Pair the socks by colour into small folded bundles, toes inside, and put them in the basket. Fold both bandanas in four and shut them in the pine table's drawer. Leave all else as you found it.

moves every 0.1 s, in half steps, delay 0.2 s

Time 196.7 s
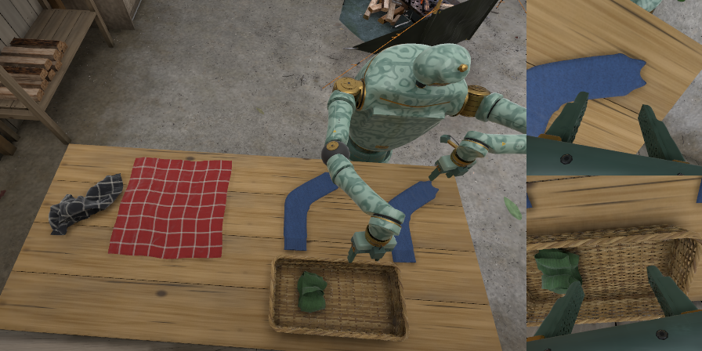C561 R582738306498597476600504508075e562708384 L670749386500600500598500520060e742690390

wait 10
R510504504500494500500 L500502502500498500500
R517508507502486502497 L502506502
R523512508504482503500 L502508502500496500500
R527514509504480503500 L502508502500496500500
R533516512504478503500 L502510502500496500500
R533518512504474503497 L502512502500494500497
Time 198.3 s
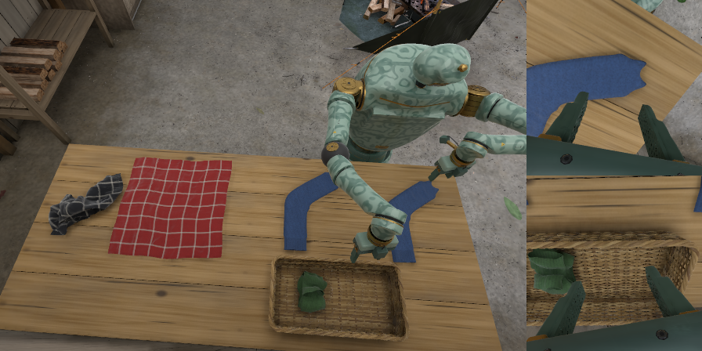C561 R585739307499597477599505516072e563709384 L670750386500600500598500521060e743690390

R534520512504472503500 L502512502500494500500
R536520512504472503500 L502514502500494500500
R540520513506470503500 L502514502498494500500
R542524513506468503496 L502514502500492500500
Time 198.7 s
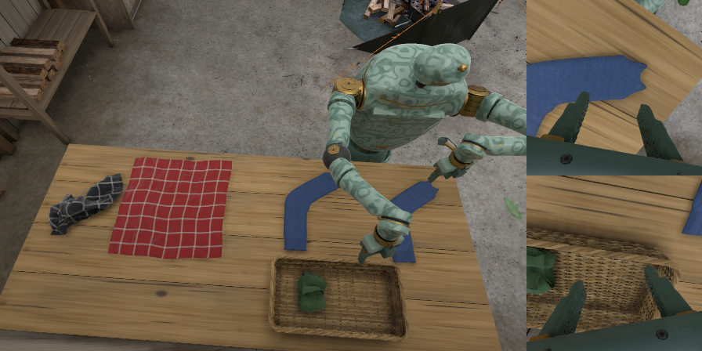C561 R593744309501598480593506536069e565712383 L671753386500600501597500525057e743692389

R542524515506468503500 L502514502500492500500
R544524516506466503500 L502516502500492500500
R546524516506464503500 L501516504500494500500
R546526514506464503496 L502516502500494500497
